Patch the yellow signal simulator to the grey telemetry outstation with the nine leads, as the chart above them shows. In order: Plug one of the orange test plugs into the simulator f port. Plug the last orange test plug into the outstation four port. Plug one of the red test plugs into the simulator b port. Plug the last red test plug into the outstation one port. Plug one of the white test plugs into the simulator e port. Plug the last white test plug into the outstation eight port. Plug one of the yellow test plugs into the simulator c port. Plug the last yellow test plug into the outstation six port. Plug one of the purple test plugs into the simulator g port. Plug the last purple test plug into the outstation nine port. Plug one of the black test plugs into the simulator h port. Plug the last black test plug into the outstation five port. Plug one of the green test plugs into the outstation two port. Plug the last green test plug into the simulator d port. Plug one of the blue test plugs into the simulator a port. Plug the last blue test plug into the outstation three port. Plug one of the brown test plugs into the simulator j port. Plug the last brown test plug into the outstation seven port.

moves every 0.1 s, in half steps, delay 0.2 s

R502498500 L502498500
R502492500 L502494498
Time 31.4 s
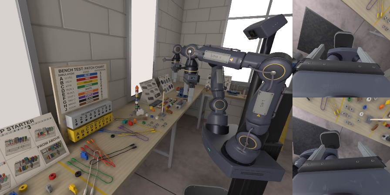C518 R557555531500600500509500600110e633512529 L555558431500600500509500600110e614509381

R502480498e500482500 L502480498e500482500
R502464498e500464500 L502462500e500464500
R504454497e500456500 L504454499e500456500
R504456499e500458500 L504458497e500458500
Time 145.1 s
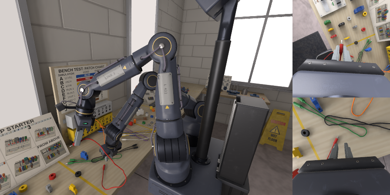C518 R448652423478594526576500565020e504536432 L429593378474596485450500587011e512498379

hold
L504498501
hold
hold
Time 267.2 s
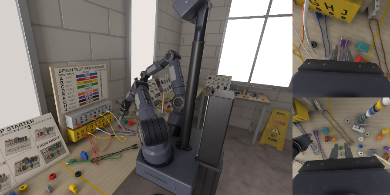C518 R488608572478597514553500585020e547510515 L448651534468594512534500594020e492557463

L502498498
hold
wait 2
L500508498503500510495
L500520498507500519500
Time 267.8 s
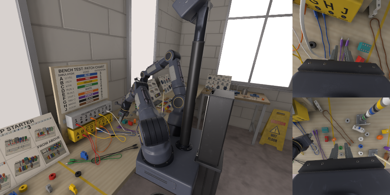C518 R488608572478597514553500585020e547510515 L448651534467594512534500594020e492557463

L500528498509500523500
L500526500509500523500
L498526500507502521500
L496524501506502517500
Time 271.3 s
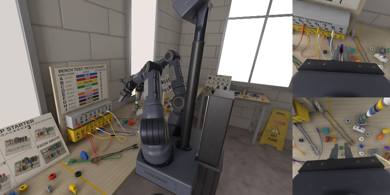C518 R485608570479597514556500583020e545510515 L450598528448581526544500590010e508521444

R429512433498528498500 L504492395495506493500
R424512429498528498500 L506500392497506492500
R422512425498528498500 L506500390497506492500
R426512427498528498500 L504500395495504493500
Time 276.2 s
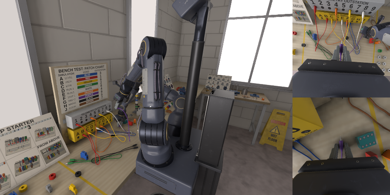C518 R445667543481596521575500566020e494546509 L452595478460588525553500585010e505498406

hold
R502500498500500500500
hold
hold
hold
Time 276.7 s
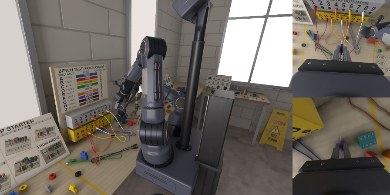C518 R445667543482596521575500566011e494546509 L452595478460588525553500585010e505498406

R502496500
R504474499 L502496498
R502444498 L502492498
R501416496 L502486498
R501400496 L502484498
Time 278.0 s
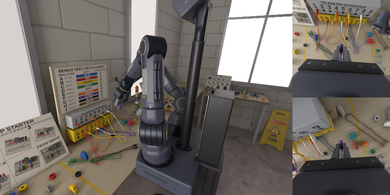C518 R447617541481596520572500570011e519514502 L452588478460588525553500585010e504497402

R519394508504490503500 L487500526502500502500
R527400519507488507500 L476510548503500504500
R532414532508486511500 L464522567503500506500
R536432542510486513500 L458532582505502507500
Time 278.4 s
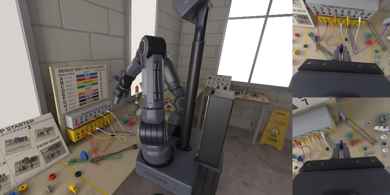C518 R451591542476595521566500575011e532506500 L449588484459587525552500585010e503499408

R536448546512486515500 L455542587507502507500
R536458542510486513500 L456550582507500507500
R531464534508488511500 L459564572505500505500
R526472527507490509500 L465578559505500505500
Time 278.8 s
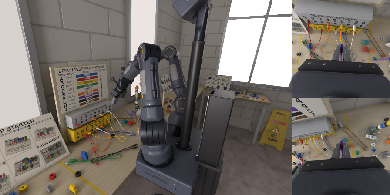C518 R459579552464590525557500582011e546503502 L439597503454584528553500585010e499508427

R516480516505494507500 L473590542
R509486509503498504500 L481600525
L485606512
L487608508
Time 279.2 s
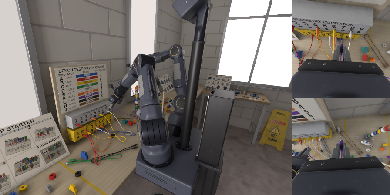C518 R463575557458587526553500585011e552502502 L433617513453583529553500585010e496521443

L483604508
L477594511
L474584516
L472566516
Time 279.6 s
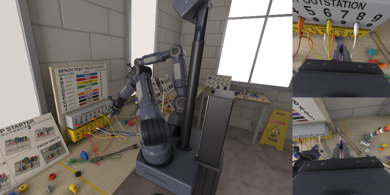C518 R463575557458587526553500585011e552502502 L429640516452583529553500585010e492537454

L479544511
L487532506
L494514501
L498504498
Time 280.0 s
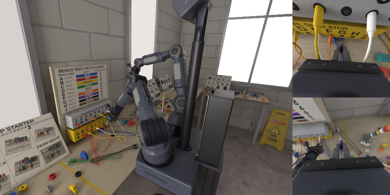C518 R463575557458587526553500585011e552502502 L424652519453583530553500585010e488548459

hold
hold
hold
hold
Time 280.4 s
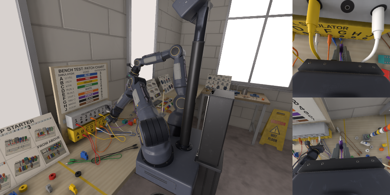C518 R463575557458587526553500585011e552502502 L424652519453583530553500585010e487548459

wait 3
R501498496
hold
hold
L494498501503500504500
L488498504503500508500
L489498506503500506500
L488496504503500504500
L490498501
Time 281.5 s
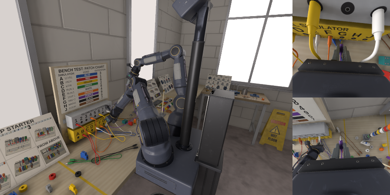C518 R463575557458587526553500585011e552502502 L422652521450581531553500585010e489550460

L492498503
L490498503
L490498503
L494498501
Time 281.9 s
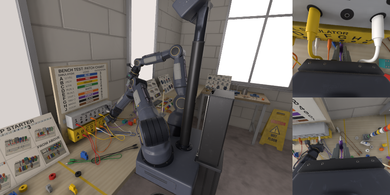C518 R463575557458587526553500585011e552502502 L420652521449580531553500585010e488551460

hold
hold
L492498501
L487498506
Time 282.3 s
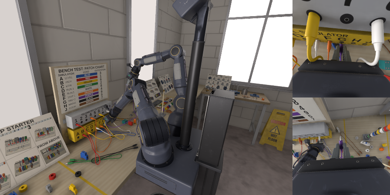C518 R463575557458587526553500585011e552502502 L419652522449580532553500585010e487552460

L485498506
L481498509
L479498511
L477498511
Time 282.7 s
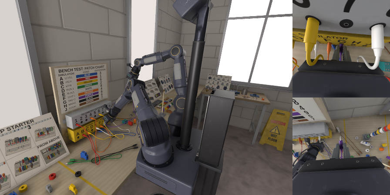C518 R463574556458587526553500585011e552502502 L418652523449580531553500585011e485553460

L475498511
L477498511
L489500506
L498500498
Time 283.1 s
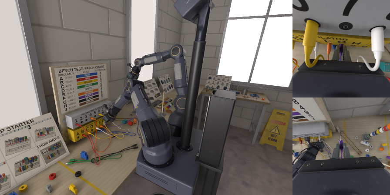C518 R463574556458587526553500585011e552502502 L418652523450581530553501585010e483553459

L500500498
hold
hold
hold
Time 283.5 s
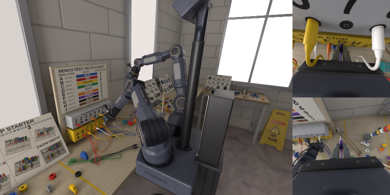C518 R463575557458587526553500585011e552502502 L418652523449580531553500585010e485552460

L502498498
hold
R501498496
hold
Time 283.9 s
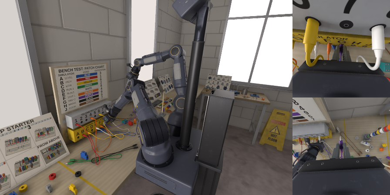C518 R463575557458587526553500585011e552502502 L418652523449580531553500585010e486552460

L502498498500500500510
hold
hold
hold
L499496496
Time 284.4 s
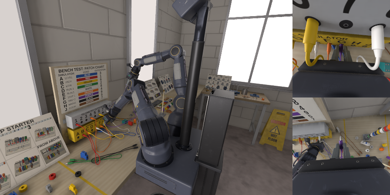C518 R463575556458587526553500585011e552502502 L418652523449580531553500585020e486552460

L507482491
L518462486
L526432482
L530408482
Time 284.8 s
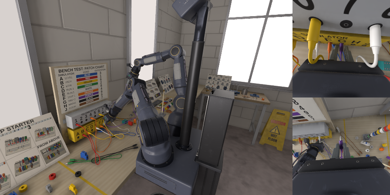C518 R463575557458587526553500585011e552502502 L420648521449580531553500585020e488548459

L526400482
R499498496 L518400486
R490508485 L514396482498500498500
R480520468500498498500 L514402472497500496500
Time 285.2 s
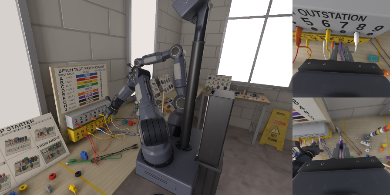C518 R463575556458587526553500585011e552502502 L425624518449580531553500585020e493532451

R467534452497498494500 L509418446495500491500
R458546439495500493500 L506438419492500485500
R453552434495500493500 L501466401489500481500
R451554432495500493500 L500482393487500479500
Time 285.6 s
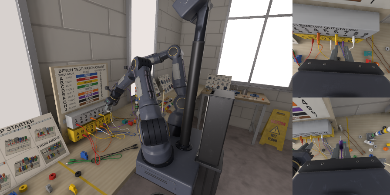C518 R456582547461589524553500585011e545503501 L427609507454584529553500585020e491516436

R452558440497498494500 L500490393485500480500
R453564448497498494500 L500492393487498479500
R455574464 L500492405487498481500
R457582483498500498500 L500494419490500483500
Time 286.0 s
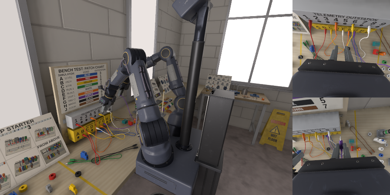C518 R445596535466592521552499585011e532506499 L427606485468592520553500585020e483508420

R466584502 L500496439492500487500
R473582512 L501496460495500491500
R481574513500500500500 L503496477
R487560508 L501498492
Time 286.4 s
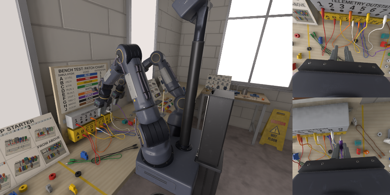C518 R437615534467592520552500585011e517515502 L426605471477596515553500585020e479505410

R492546503
R498532502
R500516500
hold
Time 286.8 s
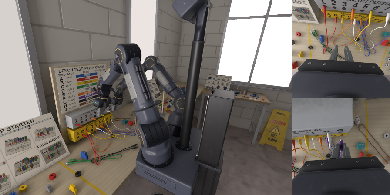C518 R434626535467592520552500585011e511521503 L426605470478596514553500585020e479505409

R502498498
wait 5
R502498500
hold
L502500500
R502498500
hold
L502498498
hold
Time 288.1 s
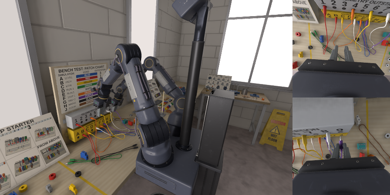C518 R434626536467592520552500585011e510521504 L426605470478596514553500585020e479505410

R498500500505500509500
R494502503513500521500
R493502505516502526500
R492504503516502526500
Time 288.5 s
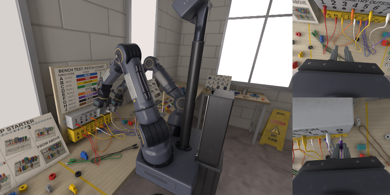C518 R434627536461589524552500585011e510520501 L426605470478596514553500585020e479505410

R492502503515500524500
R494500503513500521500
R494498503508500511500
R495498505503500504500
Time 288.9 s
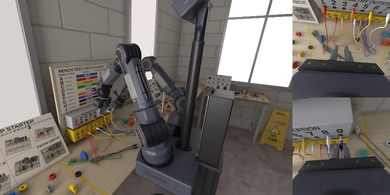C518 R432628537446577533553500585011e504521491 L426605470478596514553500585020e479505410

R495500505
R493500505
hold
hold
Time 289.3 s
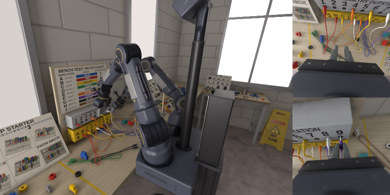C518 R431628538445576534553500585011e503521491 L427605470478596514553500585020e479505410

R491498505
R487498508
R485498508
R485498510
